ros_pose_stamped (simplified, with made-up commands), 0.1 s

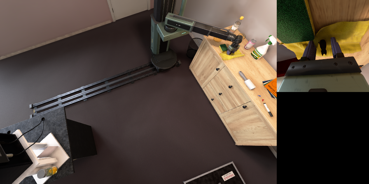R 595 511 826, 13 6 -99, 7 100 7, 46. Base. Camera 1227 -703 2144, -37 4 -93, 31 95 -8
pose: {position: {x: 0.5954, y: 0.5108, z: 0.8265}, orientation: {x: 0.035, y: 0.997, z: 0.033, w: 0.065}}
gripper: {position: 0.0456}
base: {forward: 0.0000, left: 0.0000, turn_left: 0.000}

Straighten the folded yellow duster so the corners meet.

pose: {position: {x: 0.5955, y: 0.5110, z: 0.8486}, orientation: {x: 0.035, y: 0.997, z: 0.033, w: 0.065}}
base: {forward: 0.0000, left: -0.0002, turn_left: 0.000}
